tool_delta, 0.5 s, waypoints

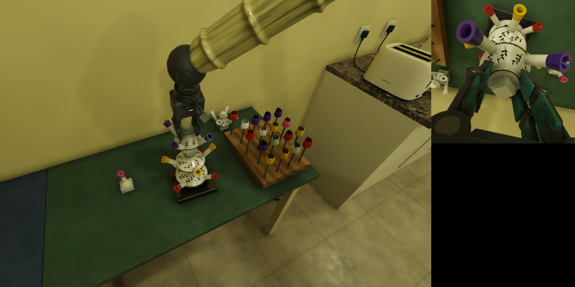R -76 441 484, -9 98 20, -93 -1 -37, 41. Base. Camera 706, 2 72 69, 100 -3 0

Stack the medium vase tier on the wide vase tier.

R504499518500501499490 B500500500
